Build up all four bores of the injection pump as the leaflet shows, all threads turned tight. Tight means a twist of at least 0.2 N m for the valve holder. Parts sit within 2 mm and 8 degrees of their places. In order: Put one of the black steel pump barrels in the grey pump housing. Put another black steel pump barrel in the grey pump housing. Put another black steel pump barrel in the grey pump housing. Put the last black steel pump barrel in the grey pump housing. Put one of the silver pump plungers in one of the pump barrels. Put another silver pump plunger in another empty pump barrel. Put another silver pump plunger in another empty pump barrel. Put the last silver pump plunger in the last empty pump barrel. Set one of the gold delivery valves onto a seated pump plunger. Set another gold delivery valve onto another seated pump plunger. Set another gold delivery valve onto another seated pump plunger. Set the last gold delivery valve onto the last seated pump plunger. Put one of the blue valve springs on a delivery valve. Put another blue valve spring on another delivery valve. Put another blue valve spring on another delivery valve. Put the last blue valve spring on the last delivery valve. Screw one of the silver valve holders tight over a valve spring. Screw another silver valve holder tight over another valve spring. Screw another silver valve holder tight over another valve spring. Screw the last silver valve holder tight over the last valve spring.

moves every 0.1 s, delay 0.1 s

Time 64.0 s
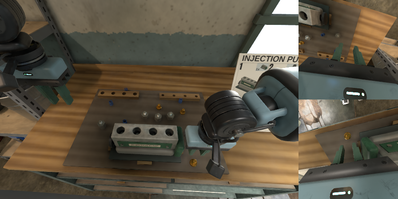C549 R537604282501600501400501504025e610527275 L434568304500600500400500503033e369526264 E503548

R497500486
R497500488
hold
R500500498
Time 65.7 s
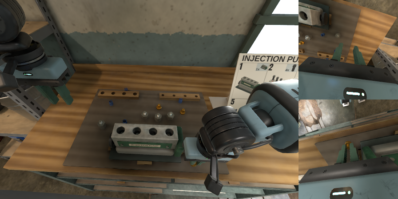C549 R536609276501600501400501504011e609530277 L434568304500600500400500502033e369526264 E503548

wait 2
R500487501
R499472501e501480495 Le500501500
R496460502e500473493
R493455503e496473494
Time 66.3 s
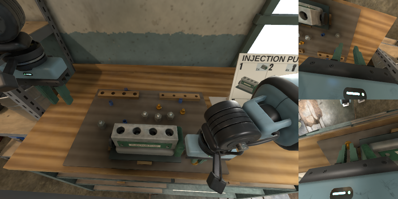C549 R536603276501600501400500504011e609526276 L434568304500600500400500503033e369526263 E503548

R487454506e492473497
R481456508
R474461511 L500501500
R468467514
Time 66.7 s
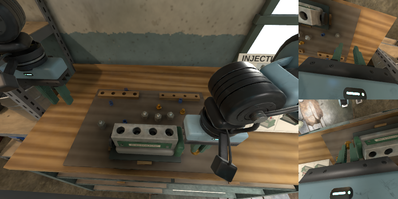C549 R530584279500600501400500504011e606515274 L434568304499600500400499502033e369526264 E503548

R462476517e462483513
R458485518
R457496518
R460506517
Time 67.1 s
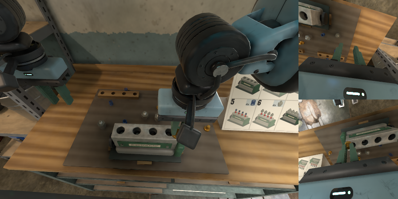C549 R514572285501600501400501504011e590508280 L434568304499600500400499503033e369526264 E503548

R471513513
R484516507
R495511503
hold
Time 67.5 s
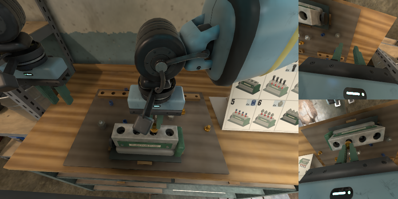C549 R501577290501600501400501504011e577511285 L434568304500600500400500503033e369526264 E503548

hold
hold
R500504499
R500509499
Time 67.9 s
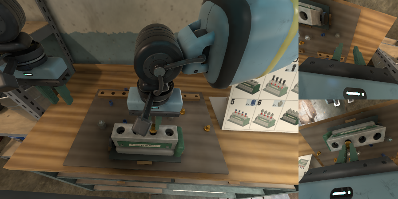C549 R501578291500600501400500504011e577512285 L434568304500600500400500503033e369526264 E503548

R501512499
R501512500e499502501
R500511500
R500509499
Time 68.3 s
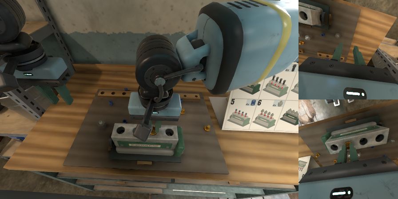C549 R501583290500600501400500504011e576513286 L434568304500600500400500502033e369526264 E503548

R500506500
hold
hold
hold
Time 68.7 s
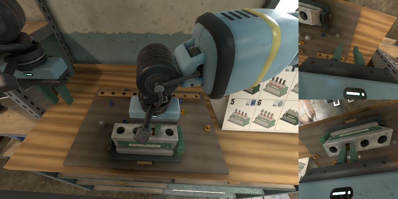C549 R501585290500600501400500504011e576514287 L434568304500600500400500502033e369526264 E503548

R500500500500500500512
hold
hold
hold
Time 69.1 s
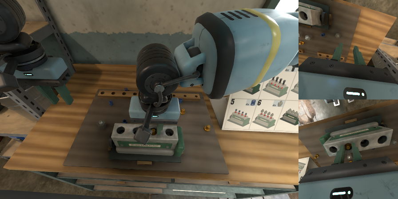C549 R501585290500600501400500504023e576514287 L434568304500600500400500502033e369526264 E503548

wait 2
R503489500 L512503505500500500493
R508478502 L526506511
R521474507 L538509515
R533476510 L544511518e533494531
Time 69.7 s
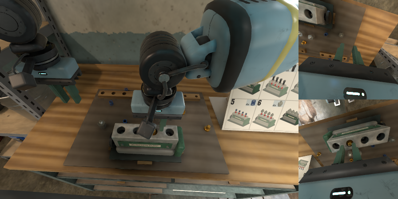C549 R504579291500600501400500504023e579512286 L442570307500600500400500502026e373526268 E503548

R541480512 L547512519
R543484513e538498483 L547512518
R543487514e537498481 L546514518
R541490513 L546515519500501499500
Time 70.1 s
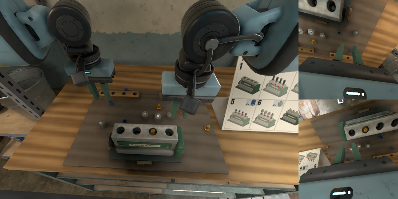C549 R521571297500600501400500504023e594511279 L462575315499600500400499502026e389524282 E503548

R533493510 L545515519
R525495507 L545516519
R513498504 L545518518
L544519518500500500500e547509514
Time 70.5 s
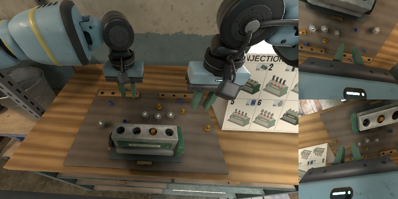C549 R535568300500600501400500504023e606512273 L481582323499600499400499503026e408527292 E503548

R500500500 L543521518e546508510
L542524518
L539528516
L534532514
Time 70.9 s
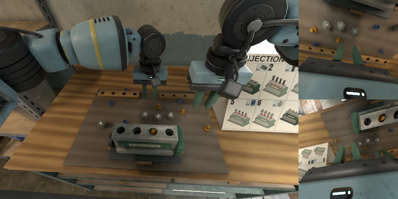C549 R535568301501600501400501504023e607512273 L500592331499600499400499503026e428532298 E503548

L522531509
L510526505
L503515502
hold
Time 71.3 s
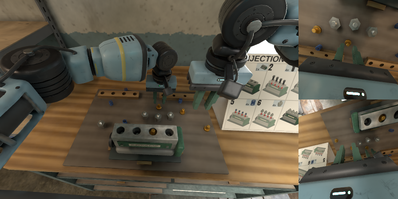C549 R535568301501600501400501504023e606512273 L508604335499600499400499503026e441540298 E503548

hold
hold
L499506501
L499512501
L500512501
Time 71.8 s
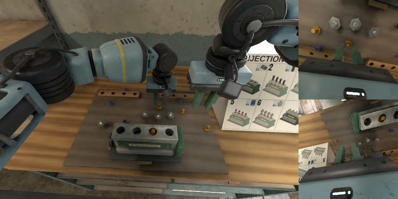C549 R535568301501600501400500504023e606512273 L508605335499600500400499503026e441541298 E503548

L500508501
L500505500
hold
hold
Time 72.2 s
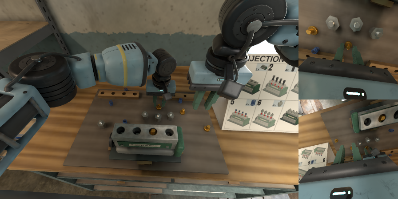C549 R535568301500600501400500504023e606512273 L508609335499600499400499503026e441544298 E503548

L500500500500500500474
hold
hold
hold
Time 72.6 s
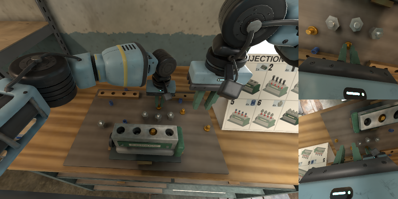C549 R535568301500600501400500504023e607512273 L508609335499600500400499503011e441544298 E503548

hold
hold
L498485498e496487500
L495470495
L489461486
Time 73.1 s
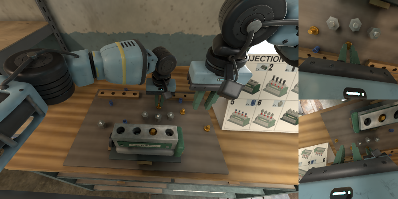C549 R535568301500600501400500504023e606512272 L508605334499600500400499503010e441542298 E503548

L483461476500500500500
L477463470
L474468466e465477495
L472472463
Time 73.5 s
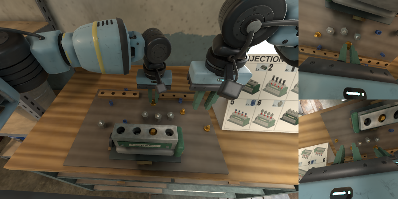C549 R535568301500600501400500504023e607512273 L500589324500600500400500503010e429532298 E503548

L471476462
L470479461
L469482460
L469487459e466488486
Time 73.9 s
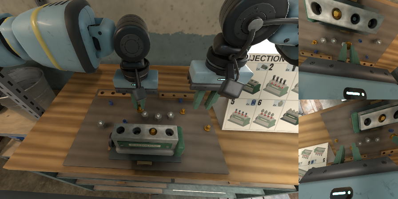C549 R535568300500600501400500504023e607512272 L488579307500600500400500503010e413524293 E503548

L471492460
L477500469
L485507480
L493507491
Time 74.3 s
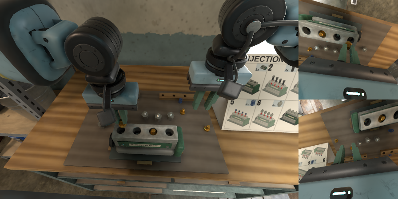C549 R535568301500600501400500504023e607512273 L477577293500600500400500503010e400522288 E503548

hold
hold
hold
L500504500
L500509500
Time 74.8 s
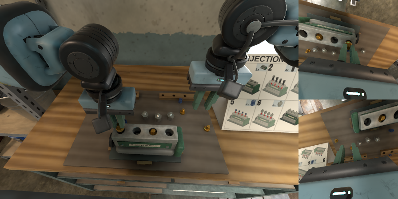C549 R535568301500600501400500504023e607512273 L476578291500600500400500503010e398523287 E503548

L500512500
L500512500
L500511500
L500510500
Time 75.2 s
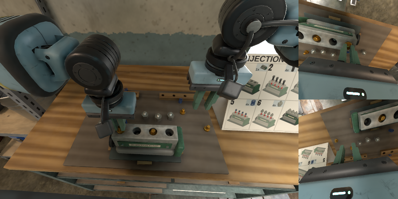C549 R535568301501600501400500504023e607512273 L476583291499600500400499503010e398525288 E503548

hold
hold
L500500500
hold
L500500500500500500512
